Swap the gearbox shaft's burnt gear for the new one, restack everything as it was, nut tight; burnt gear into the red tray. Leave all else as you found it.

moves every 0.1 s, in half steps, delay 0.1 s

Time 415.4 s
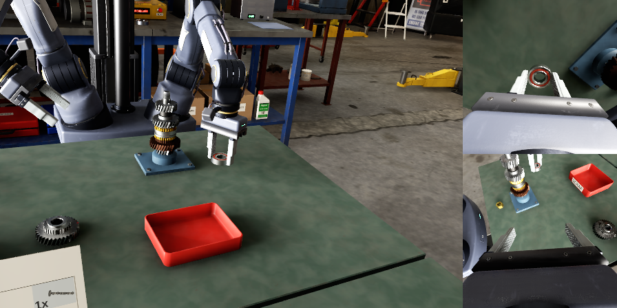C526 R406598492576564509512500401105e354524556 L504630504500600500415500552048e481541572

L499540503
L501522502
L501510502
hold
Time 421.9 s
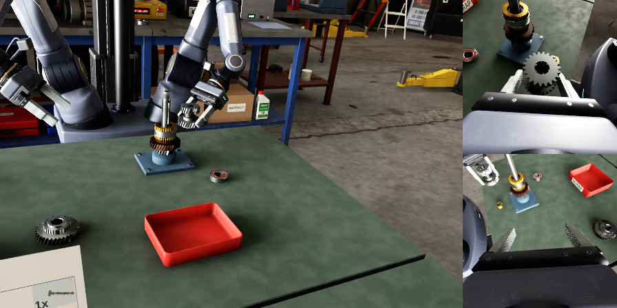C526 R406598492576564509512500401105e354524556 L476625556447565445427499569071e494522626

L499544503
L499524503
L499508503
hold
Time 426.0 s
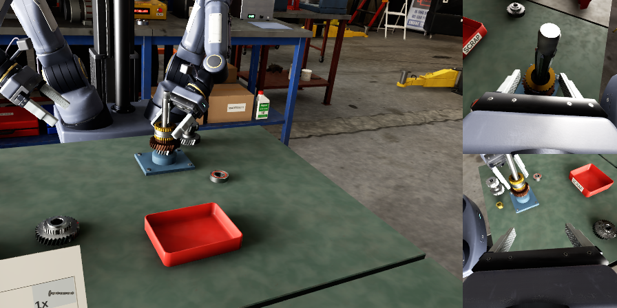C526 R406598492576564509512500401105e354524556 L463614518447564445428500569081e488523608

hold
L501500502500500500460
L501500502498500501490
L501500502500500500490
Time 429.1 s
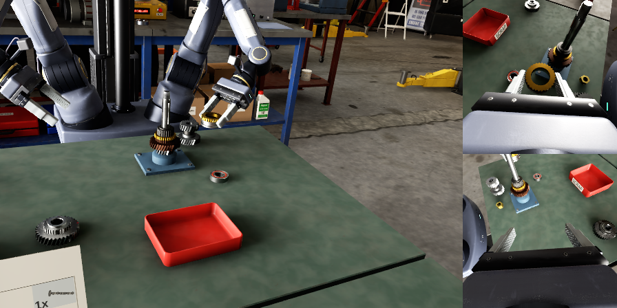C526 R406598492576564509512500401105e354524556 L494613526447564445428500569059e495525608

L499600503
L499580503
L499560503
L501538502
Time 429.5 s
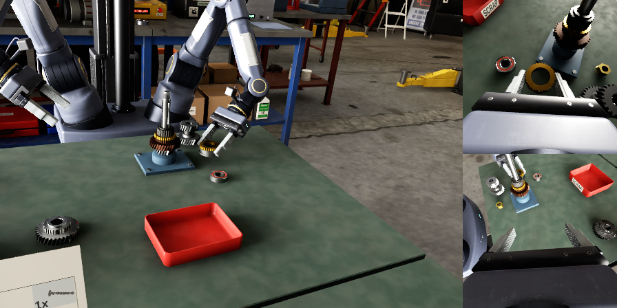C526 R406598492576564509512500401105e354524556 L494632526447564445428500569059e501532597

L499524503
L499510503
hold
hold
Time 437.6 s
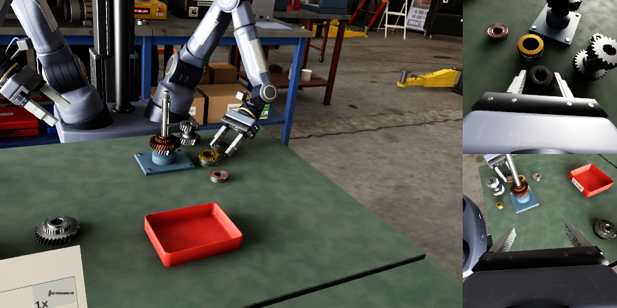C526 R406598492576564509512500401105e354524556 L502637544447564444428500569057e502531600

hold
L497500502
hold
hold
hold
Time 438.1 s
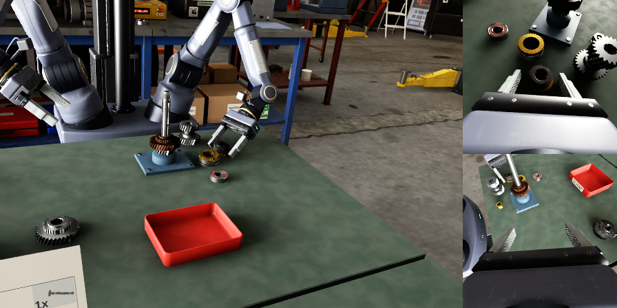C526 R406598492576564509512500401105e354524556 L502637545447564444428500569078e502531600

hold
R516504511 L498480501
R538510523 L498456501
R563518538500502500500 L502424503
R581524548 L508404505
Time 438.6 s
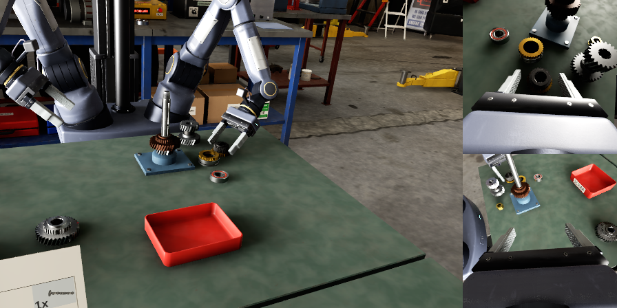C526 R412600495576564509512500401105e354523557 L502631544447564445428500569078e499527607

R591528553 L524396508
R591530553 L544400512e477480557
R589528550 L558412517e488490534
R588528548 L565424520
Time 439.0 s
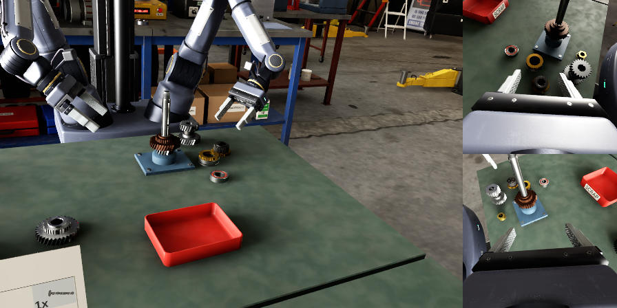C526 R431606506576564509511500401105e357523557 L509610546447564444427500569078e494522620

R588530548 L560444519
R584530546 L544468512
R584530541 L523484507
R579532535
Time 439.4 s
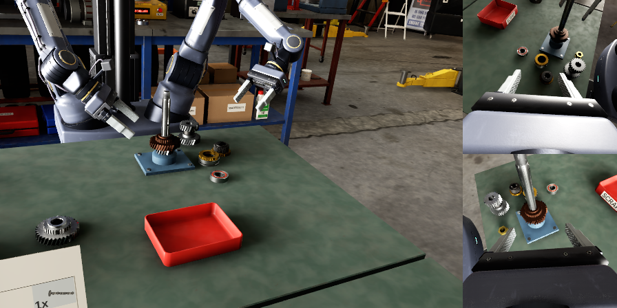C526 R450613516576564509511500401105e364524551 L520600550447564444428500569078e495523620

R567534523
R558534513
R541524505
R527514504
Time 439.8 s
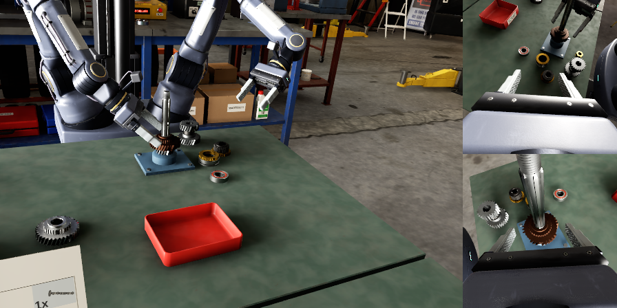C526 R464620520576564509511500401105e373527543 L520599550447564444428500569078e495523620

R511506502
R502502503
hold
R498498501500500500460
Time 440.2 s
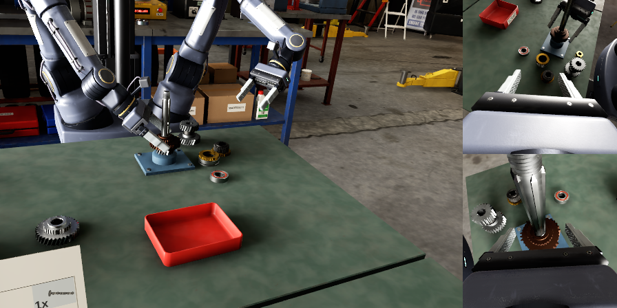C526 R467622520576564509511500401105e374528542 L520599550447564444428500569078e495523620

R497498499500500500460
R498498501500500500460
hold
hold
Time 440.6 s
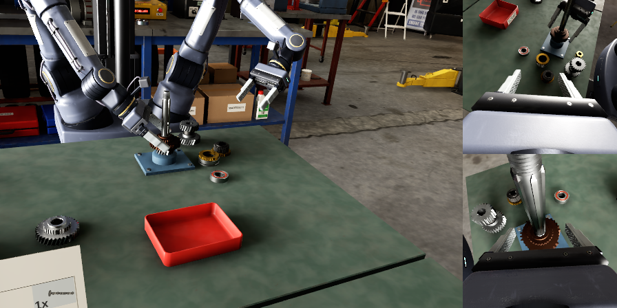C526 R467622520576564509511500401098e374528542 L520599550447564444428500569078e495523620

R498500501500500500460
R498500501500500500490
R498500501500500500490
R498500501500500500490
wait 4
R501482502
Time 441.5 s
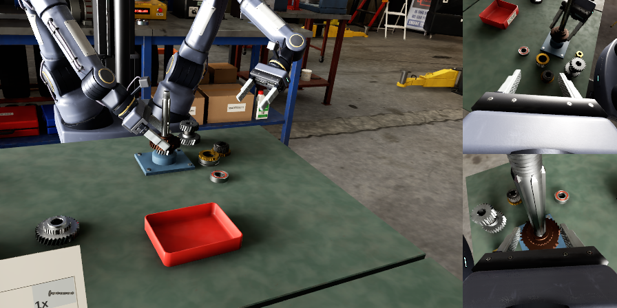C526 R467622520576564509511500401083e374528542 L520599550447564444428500569078e495523620

R501464502
R501434502
R499414503
R499400503
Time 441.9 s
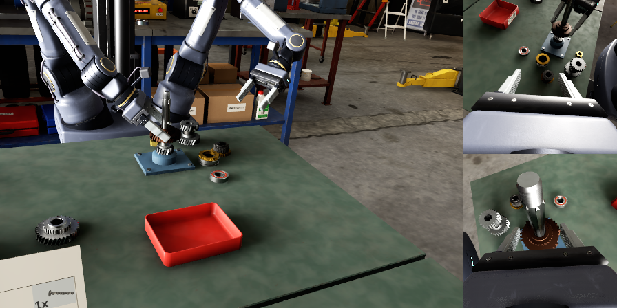C526 R467611520576565509511500401083e371524550 L520599550447564444428500569078e495523620

R499400503
R499402503
R499404503
R499408503
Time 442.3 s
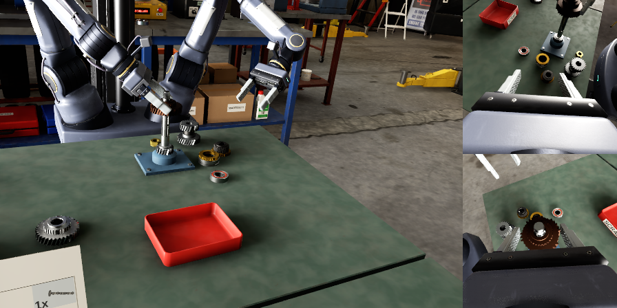C526 R467591520576565509511500401083e365521559 L520599550447564444428500569078e495523620

R501418497
R508438476499508498500
R517456449499516498500
R526474422499522498500
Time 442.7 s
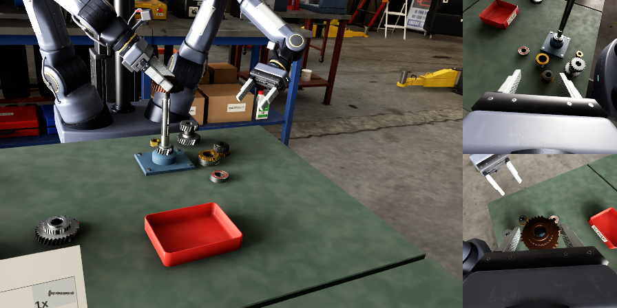C526 R469579515576565504506500400083e365520560 L520599550447564444428500569078e495523620

R531484404499528498500
R532492394499532498500
R533494396499532498500
R532496394499532498500
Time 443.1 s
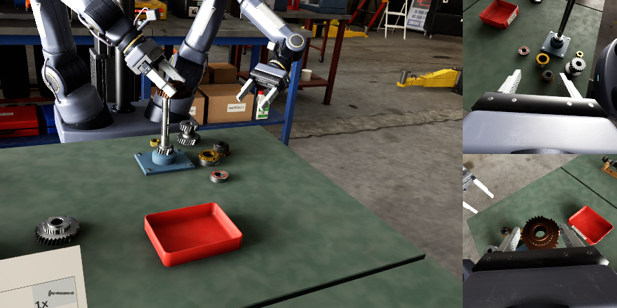C526 R476577494575565488484500401083e377522554 L520599550447564444428500569078e495523620

R534498393499532498500
R533500396499530498500
R531502397499530498500
R530508398499532498500
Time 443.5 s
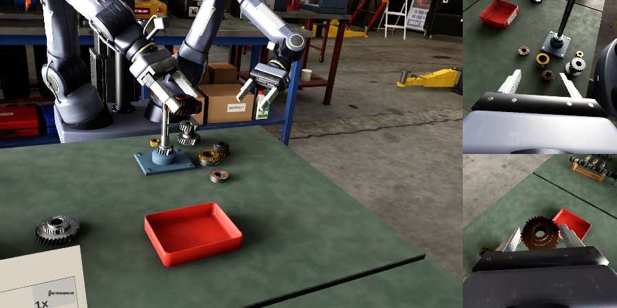C526 R484578471570565472462500407083e392527546 L520599550447564444428500569078e495523620

R531514397499532498500
R529524401499530498500
R527534405499528498500
R524552408499526498500
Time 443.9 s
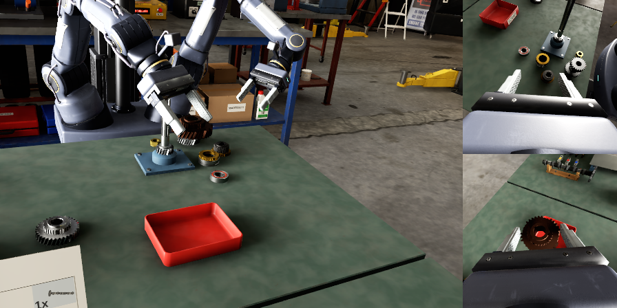C526 R491585449562565457443500418083e408538538 L521599550447564444428500569078e495522620

R521566422497524499500
R515584438497520499500
R509590459498514497500
R502600477
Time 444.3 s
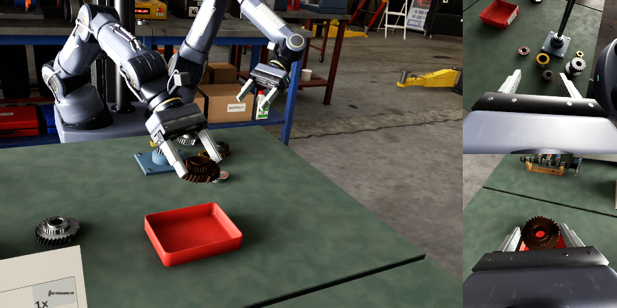C526 R495603435556565448432500427083e419553531 L521600550447564444428500569078e495522621

R497600492
R494582499
R496554500
R497522502
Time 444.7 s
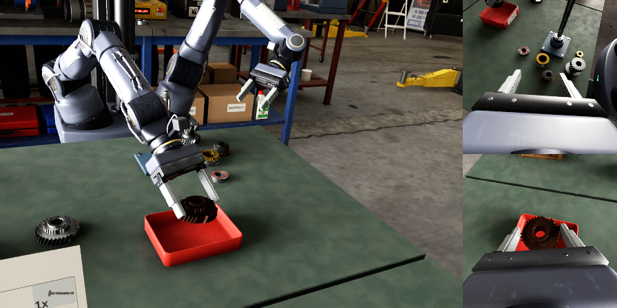C526 R496621434556564447431500427083e420559527 L521599550447564444428500569078e495522621

hold
hold
hold
hold
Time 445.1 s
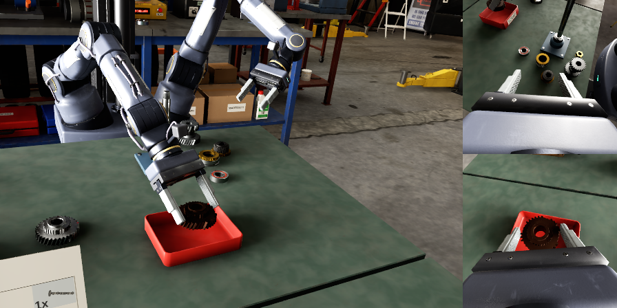C526 R495622434556564448431500427083e420559527 L521599550447564444428500569078e495522621

hold
hold
R496492500
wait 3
R495512503
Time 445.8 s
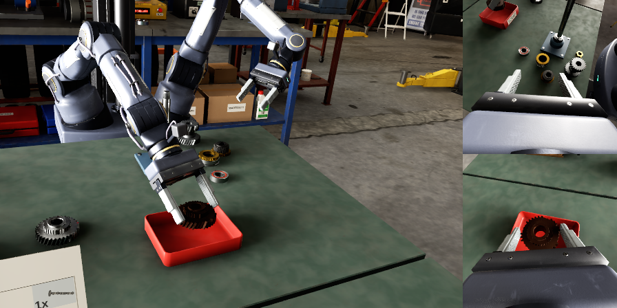C526 R495622434556564447431500427083e420559526 L521599550447564444428500569078e495522621

R491532504
R492548503
R496546500
R498536504
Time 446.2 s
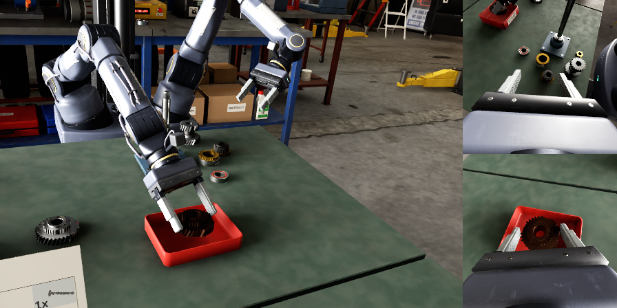C526 R494630434556564447431500427083e420562524 L521599550447564444428500569078e495523621

R498522504
R497506502
hold
hold
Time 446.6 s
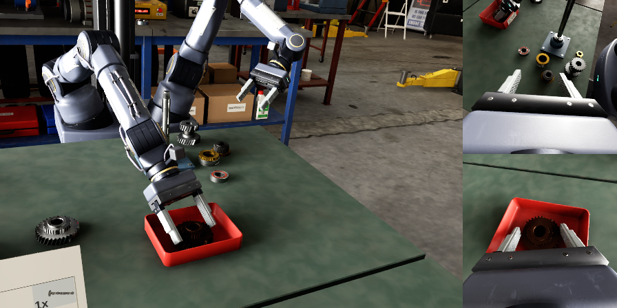C526 R495634434556564447431500427083e420564523 L521599550447564444428500569078e495522621

R497500502500502500510
R497500502500502500508
hold
hold
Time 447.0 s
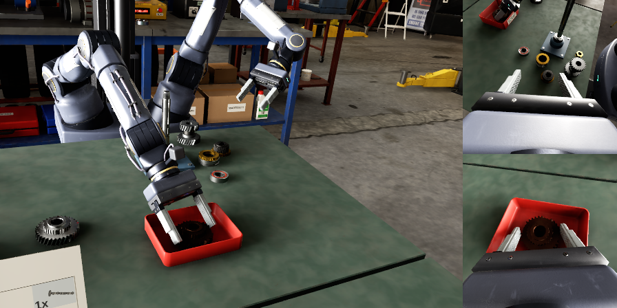C526 R494634434556564447431500428083e420564523 L520599550447564444428500569078e495522620

hold
R498500501
hold
hold
hold
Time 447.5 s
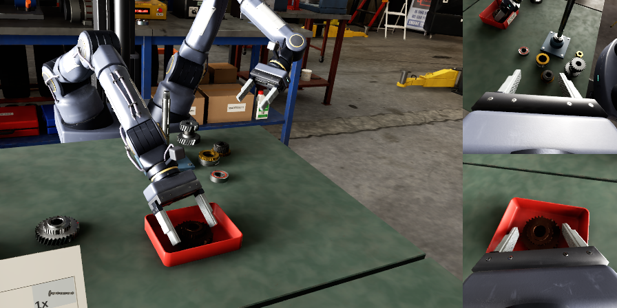C526 R494635434555564447431500428091e420564523 L521599550447564444428500569078e495523620

hold
hold
R498500501
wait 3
R497480502
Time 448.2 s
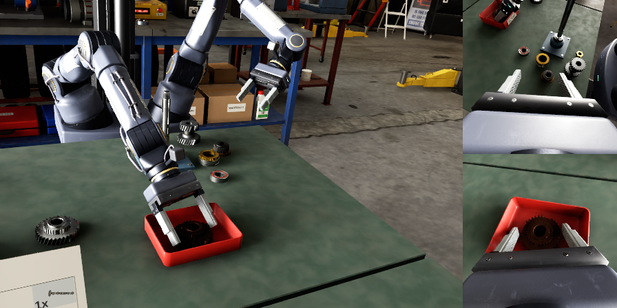C526 R495635434555564447431500428091e420564523 L521599550447564444428500569078e495523620

R496458500
R494434502500498500500
R488422500500496500513
R461428499500490500500
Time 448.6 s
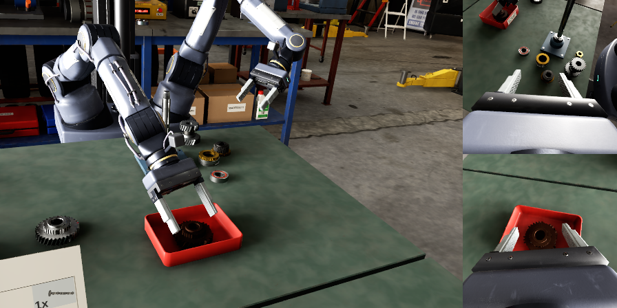C526 R494623434556564448432500427091e419558526 L521599550447564444428500569078e495523620

R429444496500484500500
R404466495500480500500
R398480496500478500500
R397490495500476500500
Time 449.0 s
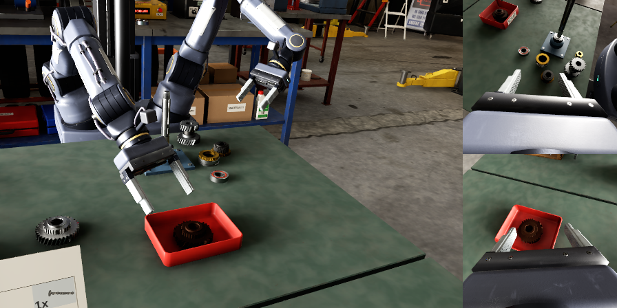C526 R476615433562564456442500418104e400550522 L520599550447564444428500569078e495523620

R395494496500476500500
R394498497500476500500
R396502498500476500500
R395506496500474500500
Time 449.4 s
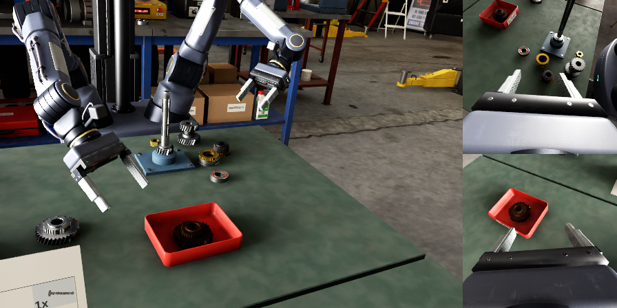C526 R454614432569564467457499410104e381549518 L520599550447564444428500569078e495523620

R395506496500474500500
R402508496500476500500
R404514495500478500500
R414522496502478499500
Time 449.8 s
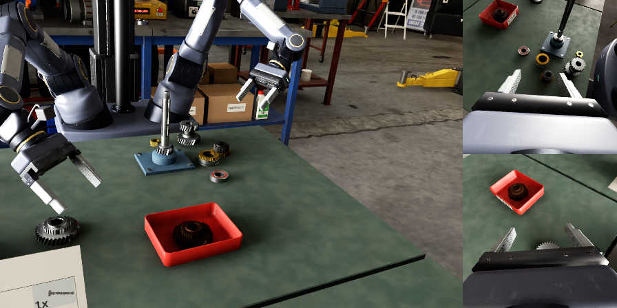C526 R433617431574564480474499403104e368554514 L520599550447564444428500569078e495523620

R426530495502480499500
R459538495500486500500
R496540498500492500500
R509526499
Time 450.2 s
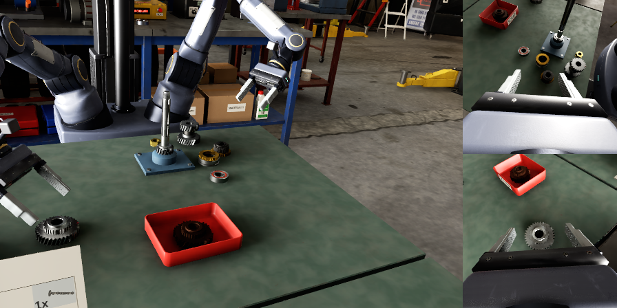C526 R423624430576564489485500401104e365562510 L520599550447564444428500569078e495523620

R503510501
hold
hold
R501498502
hold
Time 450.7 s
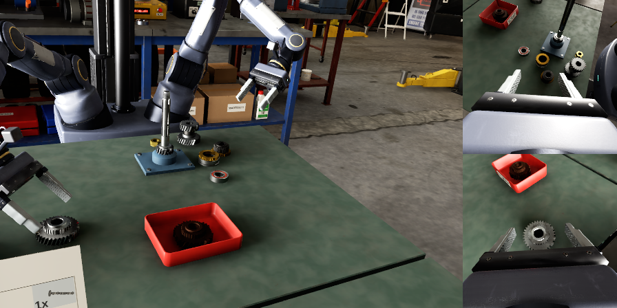C526 R424626429576564489485500401104e365563509 L520599550447564444428500569078e495523620

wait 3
R501498502
hold
hold
R499498503
hold
R500510504
R505530508
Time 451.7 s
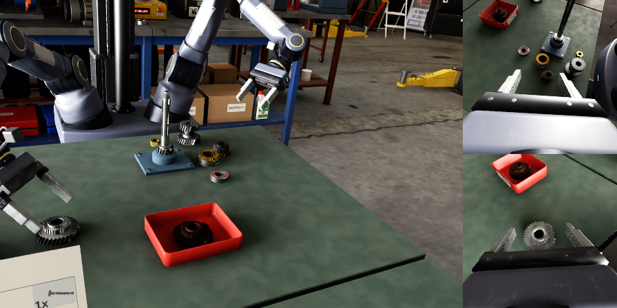C526 R424626429576564489485500401104e365563509 L520599550447564444428500569078e495523620

R508544509
R506544506
R502530503
hold
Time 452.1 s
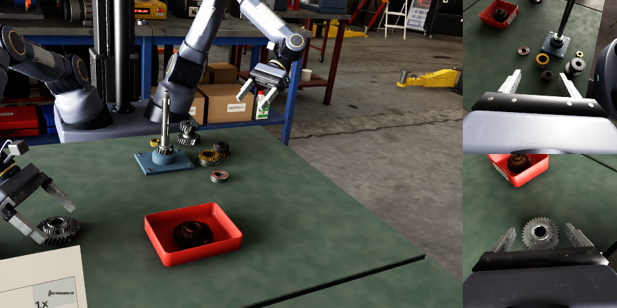C526 R426635431576564489485500401104e365566507 L520599550447564444428500569078e495523620

R498500501
R498498501499500503460
R498500501499500503460
R501498502500500500460
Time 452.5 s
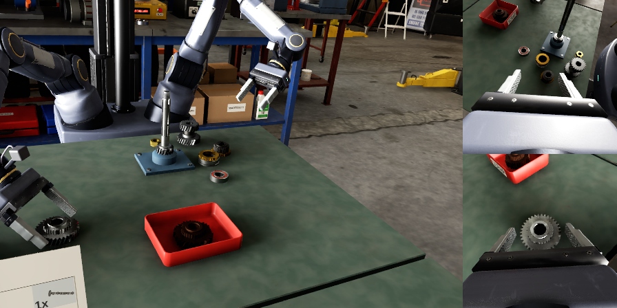C526 R425636430575565489485500401104e365566507 L520599550447564444428500569078e495523620

hold
hold
R499498503500500500460
R499498503500500500460
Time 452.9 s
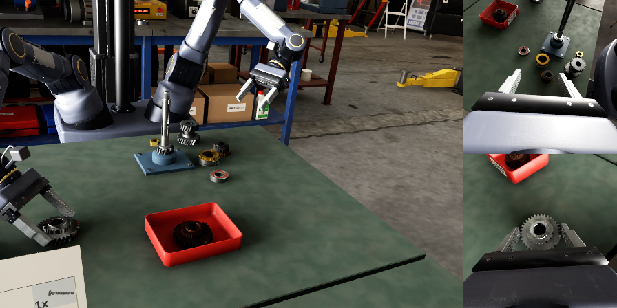C526 R425636430576564489485500401083e365566507 L520599550447564444428500569078e495523620

R499498503500500500490
R499498503500500500490
R499498503500500500490
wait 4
R499480503
R499456503
R503418501
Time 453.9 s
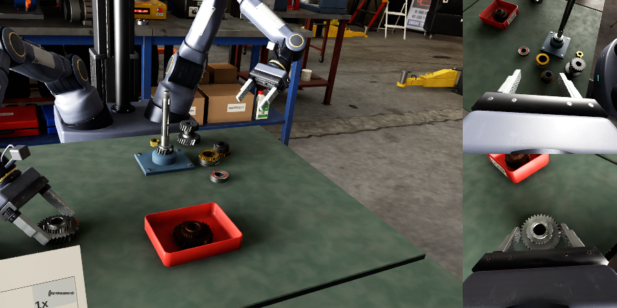C526 R425633431575565489485501401083e366565508 L520599549447564445428500569078e495523620

R500390500
R498382501
R500386504
R503388512
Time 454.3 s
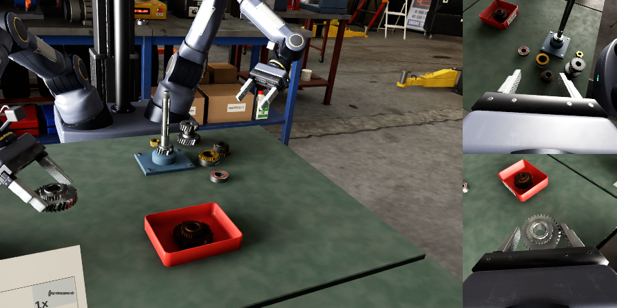C526 R425610431575565489485500401083e367556513 L520599550447564444428500569078e495523621

R510390522499498498500
R516394540499496498500
R525408558499496498500
R532424572499494498500
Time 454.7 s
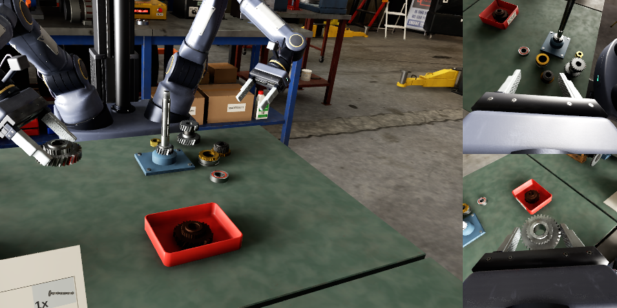C526 R429589438576565490487500401083e367545521 L520599549447564445428500569078e495523620

R537436583500492500500
R538450589500492500500
R543458596499492498500
R543470601501492497500
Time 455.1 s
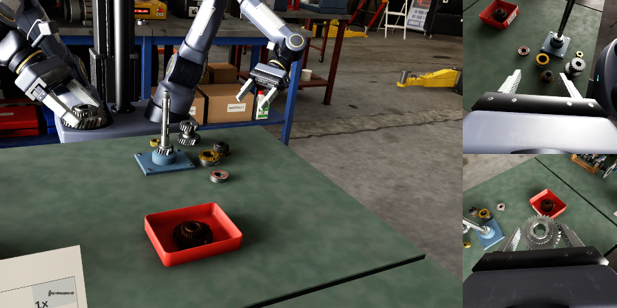C526 R437579456576565494492499400083e365534534 L520599550447564445428500569078e495523620

R544478602502490499500
R543484601500490500500
R543488601500492500500
R544490602500492500500
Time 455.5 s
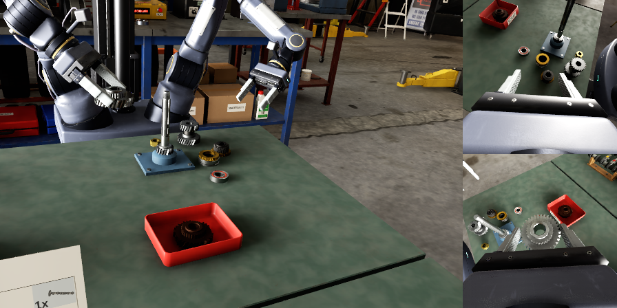C526 R447576478576565499498500400083e363526545 L520599550447564445428500569078e495523620

R543492601500490500500
R542494599502490499500
R540496596501492497500
R540498596499492498500
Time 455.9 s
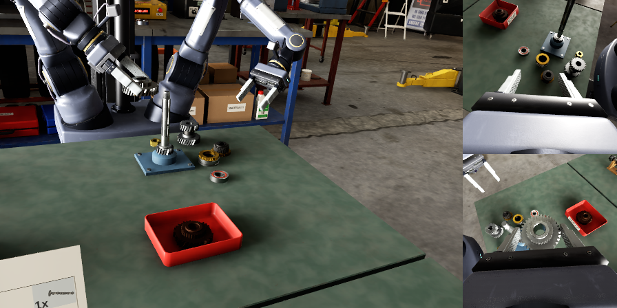C526 R457576499576564504505500400083e360523554 L520599550447564444428500569078e495523620

R539500594500492500500
R537504588500492500500
R532508579502494499500
R519516552502496499500
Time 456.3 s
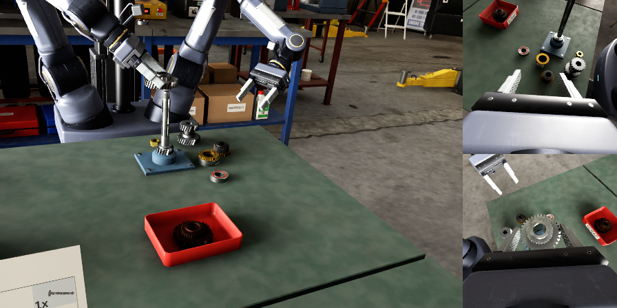C526 R465578517576565508510500400083e359522558 L520599550447564444428500569078e495523620

R506518525
R500512507
hold
hold
